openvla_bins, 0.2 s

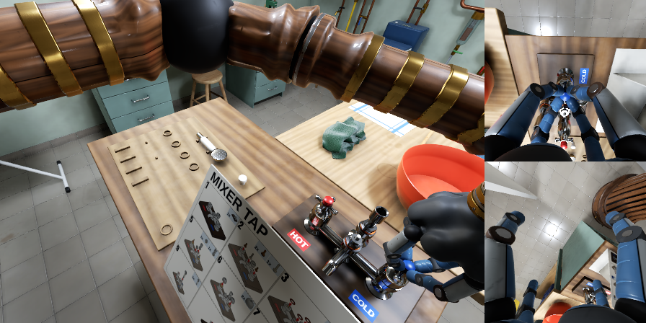R 287 444 -74, -4 70 71, -41 -66 62, 195, tips 0 -110 179, 109 0 179, 0 109 179, -109 0 179. L 307 188 413, -4 70 72, -10 71 -70, 15, tips 0 17 178, 17 0 179, 0 -18 179, -18 -1 178. Base. Camera 569, 4 -70 -71

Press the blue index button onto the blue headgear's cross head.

128 128 128 128 128 128 255 128 128 128 128 128 128 128 128 128 128 128 128 128 127 127 128 128 128 2 128 135 132 140 127 135 127 117 135 118 128 134 128 128 128
